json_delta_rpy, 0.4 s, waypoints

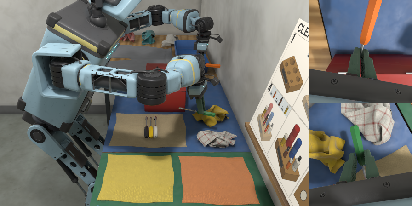R 569 -65 111, 22 -7 -97, -25 -97 1, 18. L 559 329 163, 0 -1 -100, -10 -100 1, 5. Base. Camera 529 -1213 769, -12 87 -48, 99 14 0

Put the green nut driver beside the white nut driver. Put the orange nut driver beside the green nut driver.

{"right": {"position": {"x": -77.5, "y": -11.0, "z": 2.5}, "rotation": {"roll": 1.0, "pitch": 0.2, "yaw": -27.5}, "grip": 0.00}, "left": {"position": {"x": -24.3, "y": -38.4, "z": 18.1}, "rotation": {"roll": 0.2, "pitch": -0.1, "yaw": -24.6}, "grip": 0.00}}
